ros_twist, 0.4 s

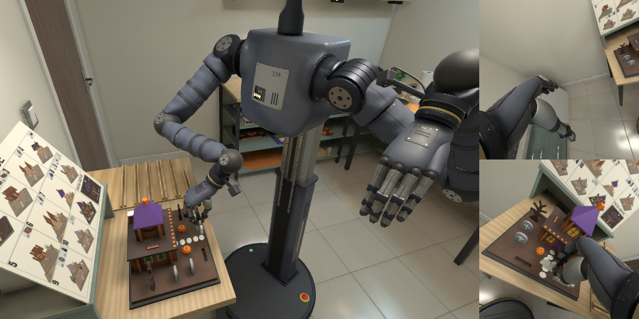R 387 -10 114, 0 -1 -100, 91 -41 1, 1, tips 15 38 124, 23 54 126, 6 54 124, -10 43 56, -22 42 51. L 288 426 438, 0 0 -100, -100 0 0, 96, tips 15 12 123, 21 -106 124, 4 -106 125, -13 -107 122, -28 -104 102. Base. Camera 720 514 731, -58 -61 -54, -73 68 3

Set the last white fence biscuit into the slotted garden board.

right_twist: {linear: {x: 0.056, y: 0.119, z: -0.073}, angular: {x: 0.00, y: 0.00, z: 0.00}}
right_gripper: {position: 0.000}
right_thumb: {thumb_x: 0.000, thumb_y: 0.000, thumb_z: 0.000}
right_index: {index_x: 0.000, index_y: 0.000, index_z: 0.000}
right_middle: {middle_x: 0.000, middle_y: 0.000, middle_z: 0.000}
right_ring: {ring_x: 0.000, ring_y: 0.000, ring_z: 0.000}
right_little: {little_x: 0.000, little_y: 0.000, little_z: 0.000}
left_twist: {linear: {x: 0.000, y: 0.000, z: 0.000}, angular: {x: 0.00, y: 0.00, z: 0.00}}
left_gripper: {position: 0.096}
left_thumb: {thumb_x: 0.000, thumb_y: 0.000, thumb_z: 0.000}
left_index: {index_x: 0.000, index_y: 0.000, index_z: 0.000}
left_middle: {middle_x: 0.000, middle_y: 0.000, middle_z: 0.000}
left_ring: {ring_x: 0.000, ring_y: 0.000, ring_z: 0.000}
left_little: {little_x: 0.000, little_y: 0.000, little_z: 0.000}
cmd_vel: {linear: {x: 0.000, y: 0.000}, angular: {z: 0.000}}
